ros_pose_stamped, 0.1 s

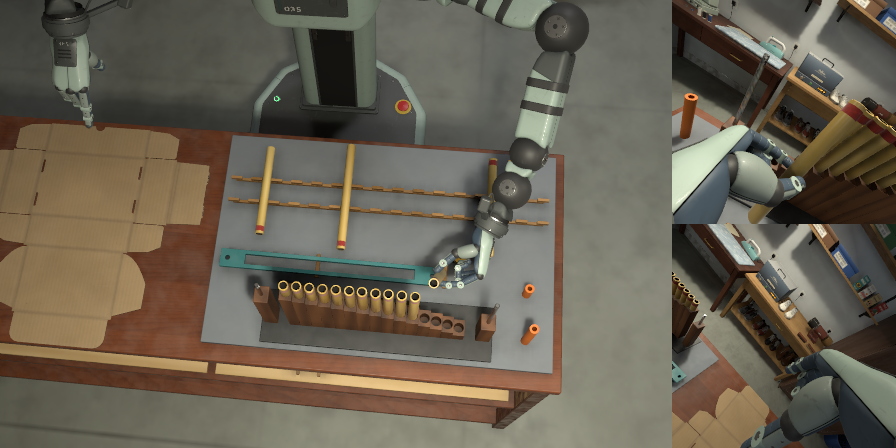R 489 -277 534, 0 0 -100, 100 0 0, 60, tips 13 -11 103, 13 88 104, 5 37 63, -9 34 56. L 630 289 174, 38 -89 -26, -84 -45 31, 5, tips 13 -27 104, 14 -53 105, 5 -38 53, -9 -36 47. Base. Camera 1064 211 1664, -33 -8 -94, -10 99 -5
right_pose: {position: {x: 0.4885, y: -0.2768, z: 0.5344}, orientation: {x: -0.707, y: -0.707, z: 0.001, w: 0.001}}
right_gripper: {position: 0.0603}
right_thumb: {thumb_x: 0.0127, thumb_y: -0.0106, thumb_z: 0.1032}
right_index: {index_x: 0.0128, index_y: 0.0876, index_z: 0.1043}
right_middle: {middle_x: 0.0051, middle_y: 0.0370, middle_z: 0.0625}
right_ring: {ring_x: -0.0086, ring_y: 0.0336, ring_z: 0.0559}
left_pose: {position: {x: 0.6299, y: 0.2891, z: 0.1738}, orientation: {x: 0.724, y: -0.322, z: 0.448, w: 0.414}}
left_gripper: {position: 0.0054}
left_thumb: {thumb_x: 0.0128, thumb_y: -0.0274, thumb_z: 0.1044}
left_index: {index_x: 0.0136, index_y: -0.0527, index_z: 0.1052}
left_middle: {middle_x: 0.0055, middle_y: -0.0380, middle_z: 0.0527}
left_ring: {ring_x: -0.0086, ring_y: -0.0361, ring_z: 0.0468}
base: {forward: 0.0000, left: 0.0000, turn_left: 0.000}

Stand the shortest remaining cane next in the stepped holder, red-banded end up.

right_pose: {position: {x: 0.4884, y: -0.2769, z: 0.5344}, orientation: {x: -0.707, y: -0.707, z: 0.001, w: 0.001}}
right_gripper: {position: 0.0600}
right_thumb: {thumb_x: 0.0125, thumb_y: -0.0103, thumb_z: 0.1033}
right_index: {index_x: 0.0127, index_y: 0.0890, index_z: 0.1042}
right_middle: {middle_x: 0.0051, middle_y: 0.0369, middle_z: 0.0624}
right_ring: {ring_x: -0.0086, ring_y: 0.0336, ring_z: 0.0558}
left_pose: {position: {x: 0.6480, y: 0.2887, z: 0.1927}, orientation: {x: 0.643, y: -0.371, z: 0.525, w: 0.416}}
left_gripper: {position: 0.0000}
left_thumb: {thumb_x: 0.0137, thumb_y: -0.0373, thumb_z: 0.1016}
left_index: {index_x: 0.0146, index_y: -0.0443, index_z: 0.1029}
left_middle: {middle_x: 0.0055, middle_y: -0.0381, middle_z: 0.0526}
left_ring: {ring_x: -0.0086, ring_y: -0.0361, ring_z: 0.0467}
base: {forward: -0.0001, left: 0.0003, turn_left: 0.000}
